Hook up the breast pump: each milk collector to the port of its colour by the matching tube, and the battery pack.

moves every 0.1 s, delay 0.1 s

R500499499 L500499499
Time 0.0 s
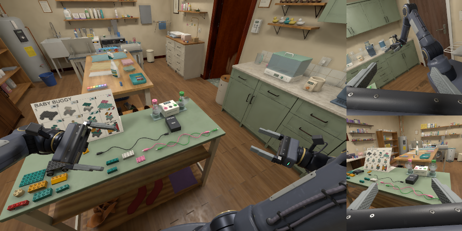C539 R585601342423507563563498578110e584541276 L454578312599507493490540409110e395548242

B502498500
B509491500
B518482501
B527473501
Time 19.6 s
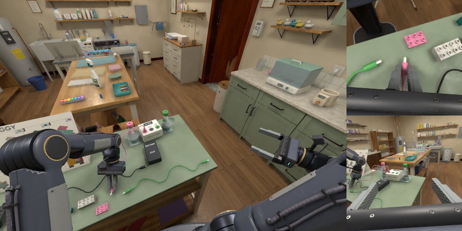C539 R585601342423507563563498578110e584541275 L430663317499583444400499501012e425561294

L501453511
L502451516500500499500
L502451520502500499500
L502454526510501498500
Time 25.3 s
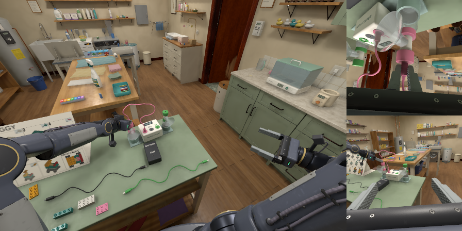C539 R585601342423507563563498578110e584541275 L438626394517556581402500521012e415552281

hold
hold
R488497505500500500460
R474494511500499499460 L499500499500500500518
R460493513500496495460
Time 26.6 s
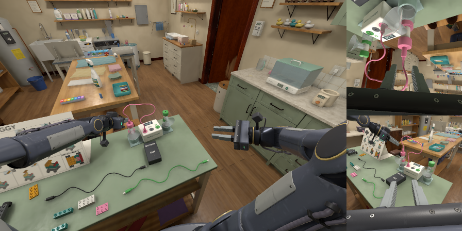C539 R540600348413532538535487593030e563532271 L436612384517556581402500521030e414544267

R447507491499488491500e494498496 L486454474
R447509490499488491500 L483459469
R448511489499488491500 L480466464
R448513487498487492500 L477473458
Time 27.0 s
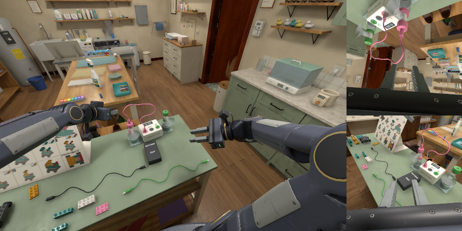C539 R517603345414546521516485598030e561531269 L430592374517556581402500520030e413539251

R450515486498487492500 L476480455
R451517486498487492500 L476487454500501500500
R451519485499487493500 L477493455
R452522484499487494500 L481498463
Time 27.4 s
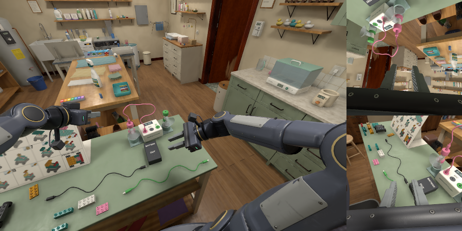C539 R495610339418556503495487599030e574537278 L420582356517556581402500521030e415536231

R454525483498487493500 L485500474
R457530482498487493500 L492501486500500500500
R460533481498486493500 L497501495
R465536480498486494500
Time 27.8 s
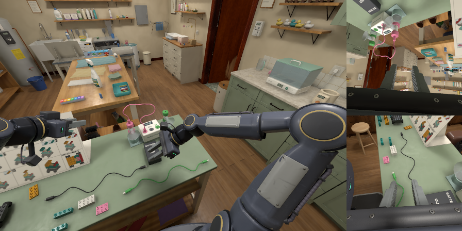C539 R474621332424564486474491596030e578547303 L414582344518556581402500521030e421534222

R469537480498487494500
R477534482498490495500
R481533483499492496500
R486532485499494498500e478519525
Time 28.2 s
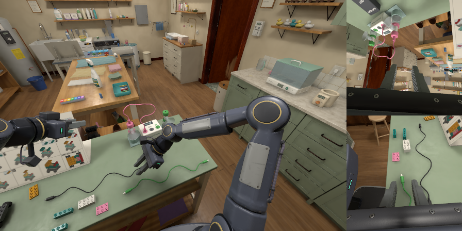C539 R461636324434569470455497589030e564555322 L413582344517556581402500521030e422534221

R488530486499496498500e481520522
R490526488499497498500e482517517
R492521490500497499500e484513513
R496512494500498500500
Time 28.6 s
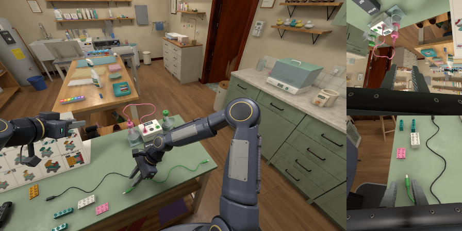C539 R455649318439571464449500586030e555563331 L413582344517556581402500521030e421534221

hold
R501500499
hold
hold
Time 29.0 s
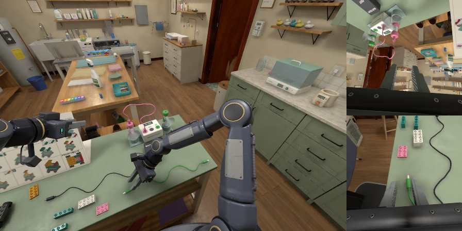C539 R454653317440571463447500585030e553565333 L413582344517556581402500521030e421534221

hold
R501499499
R501498499 L501500499
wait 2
R501500499
hold
R497505499
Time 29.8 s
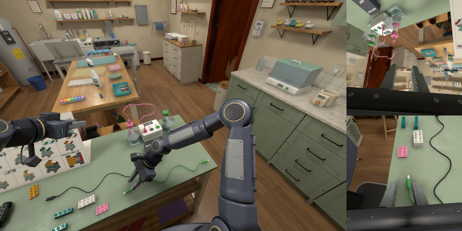C539 R454652317440571463447500585030e553565333 L414583344517556581402500521030e421534221

R491515499
R488521499500501500500
R489522499
R492520499
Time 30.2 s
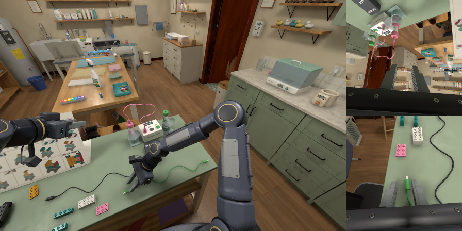C539 R451658317440571463448500585030e549569336 L414583344517556581402500521030e421534221

R496517498
R499512498
R500507499
R500504499
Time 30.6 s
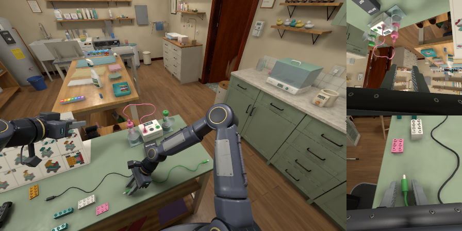C539 R449665316440571463448500585030e545574339 L414583344517556581402500521030e422534221

hold
hold
R501499500500500500470
hold
hold
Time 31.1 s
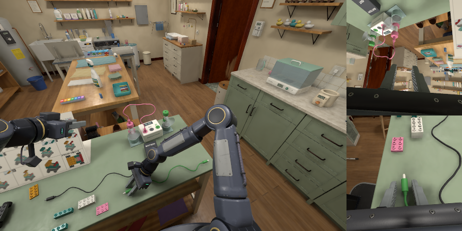C539 R448666316440571463448500586030e544575340 L414583344517556581402500521030e422534221

hold
hold
hold
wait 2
R502487504
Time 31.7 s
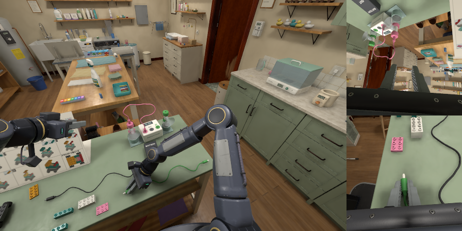C539 R448666316440571463448500586012e544575340 L414583344517556581402500521030e422534221

R504474511
R507464520501500500500
R509460527503499500500
R511462535511497499500e514476482
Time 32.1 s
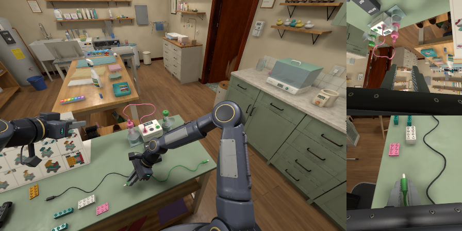C539 R450655323440571464448499586012e548569336 L414583344518556581402500521030e422534221

R512468542520495498500
R514474548528492497500
R515479552532490495500
R517483555533489492500
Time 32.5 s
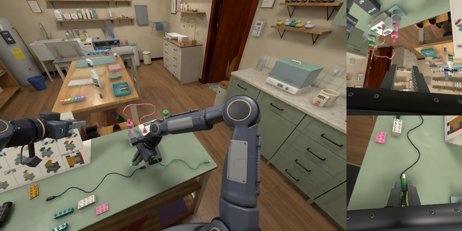C539 R456642342444581483440475576012e552558328 L414583344517556581402500521030e421534221

R517486557533489490500
R517490556532489488500
R518492558532488486500
R518495556530487484500e485497498
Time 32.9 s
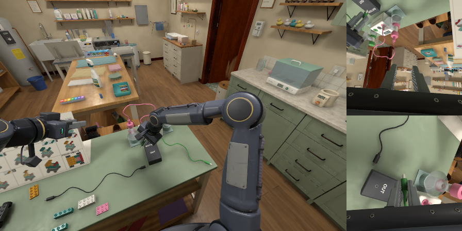C539 R463637366458589516424455547012e549551321 L414583344517556581402500521030e421534221

R518498555529487482500e482500500
R518500552528488479500e476500500
R517501547527489478500e471501500
R515503543525489476500
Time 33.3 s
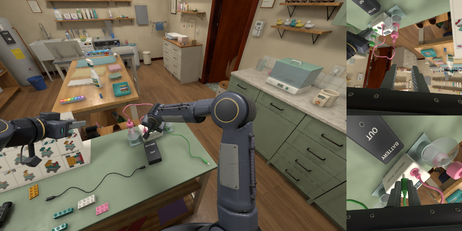C539 R470636390477585547407467514012e541550320 L414583344517556581402500521030e421534221

R513504537522491477500
R511504531518493480500
R508504522512495485500
R504503511506498492500
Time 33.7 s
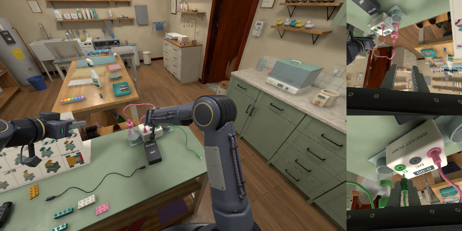C539 R476637405494573568400496496012e529552320 L414583344517556581402500521030e422534221

hold
hold
hold
hold
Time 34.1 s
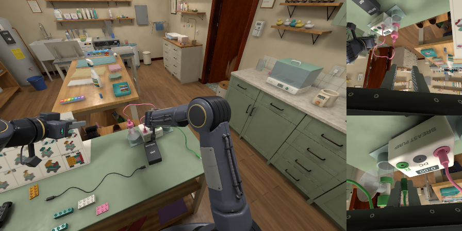C539 R476638407496571571400500495012e526553321 L414583344517556581402500521030e422534221

R501500499
R502501499
hold
hold
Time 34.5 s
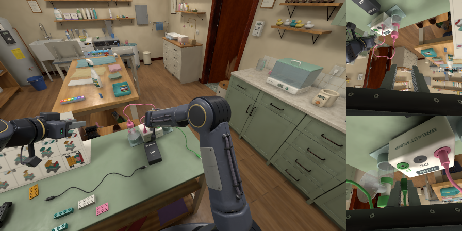C539 R476638407496571571400500495012e526553321 L414583344517556581402500521030e422534221

R501500499
hold
hold
R501500499501499500500
R501502498
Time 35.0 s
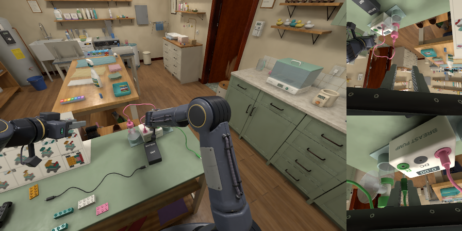C539 R476639407496571571400500495012e526553321 L414583344517556581402500521030e422534221

R501503498501500500500
R500503499
R500503499501500499500
R501503499
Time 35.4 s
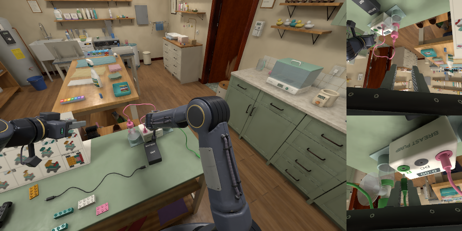C539 R476640407496570571400500494012e525553321 L414583344517556581402500521030e422534221

R501504498501500500500
R501504499
R500504499
R500504499
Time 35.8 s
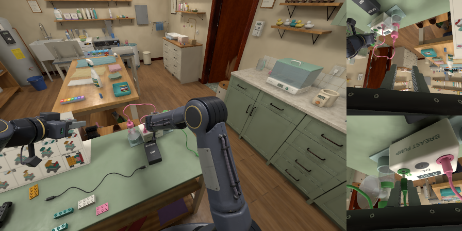C539 R476642406497569572400501495012e523554321 L414583344517556581402500521030e422534221

R501504499
R501505499
R501505499
R501506499
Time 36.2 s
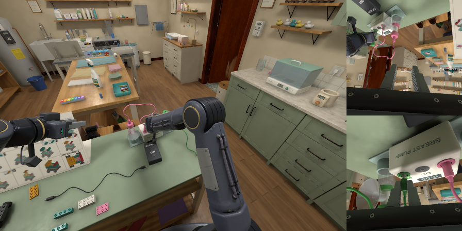C539 R476644406496569572400501494012e522554321 L414582344517556581402500521030e422534221

R501507499
R501508499
R501508500
R501509500
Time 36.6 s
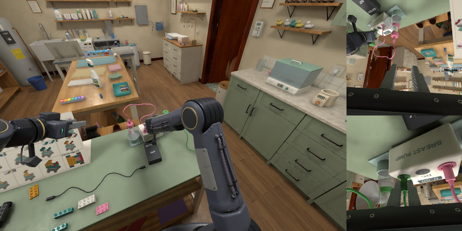C539 R476645407496568573400501495012e521555322 L414583344517556581402500521030e421534222

R501511500
R501512500
R501510499
hold
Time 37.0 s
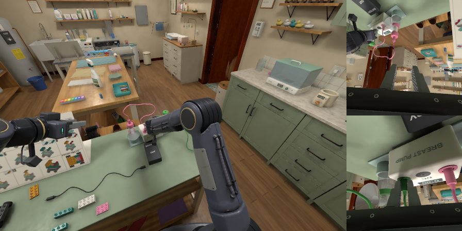C539 R476647407497568573400501495012e520556322 L413583344517556581402500521030e421534222

R501509499
R501506499
R501504499
R501501499
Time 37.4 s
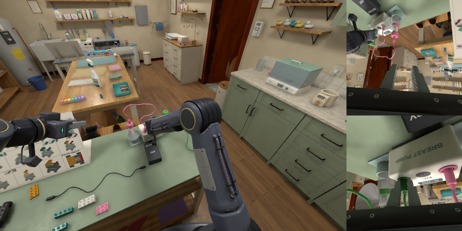C539 R476647407497568573400501495012e520556322 L413583344517556581402500521030e421534222

R501500499
R501498499
hold
hold
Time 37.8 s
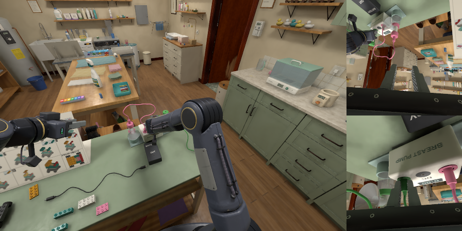C539 R476646406497569572400501494012e521555322 L414582344517556581402500521030e422534221

hold
R501499499
R501499499500500500518
hold
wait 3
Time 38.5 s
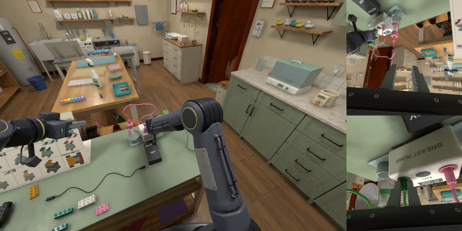C539 R476646406496569572400501494018e521555322 L414582344517556581402500521030e422534221

hold
R501499498
R501494490
R502486482
